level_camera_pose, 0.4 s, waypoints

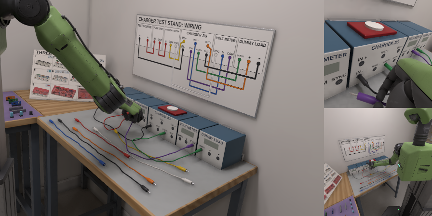R -78 481 1226, 12 95 29, 96 -3 -28, 0, tips 17 36 106, 19 53 108, 7 44 65, -10 42 57. Base. Camera 536, 3 31 95, 99 -11 0
R480620556512595529596497472000t500500500i500500500m500500500r500500500 B500500500

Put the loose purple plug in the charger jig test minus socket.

R481620556512595529596497472001t501504498i500497498r500499500 B500500422
